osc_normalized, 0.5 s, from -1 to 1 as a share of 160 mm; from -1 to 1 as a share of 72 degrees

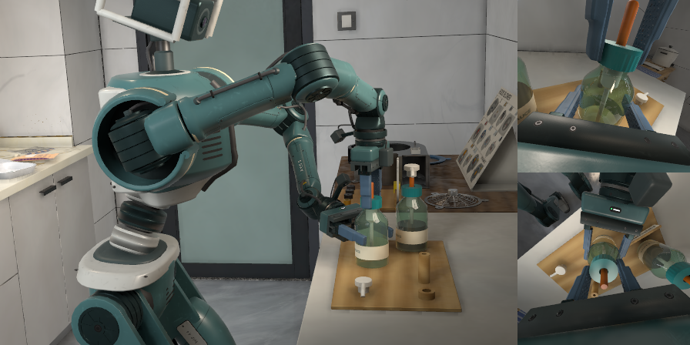R 431 117 152, 0 -1 -100, 34 94 -1, 45. L 437 110 75, 70 -70 -15, -70 -71 0, 69. Base. Camera 463 -1397 557, -17 96 -22, 98 17 -5

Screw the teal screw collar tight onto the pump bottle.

[-0.002, 0.000, -0.002, 0.009, -0.007, -0.816, 0.26, 0.000, 0.000, 0.000, 0.000, 0.000, 0.000, -0.15, 0.000, 0.000, 0.000]
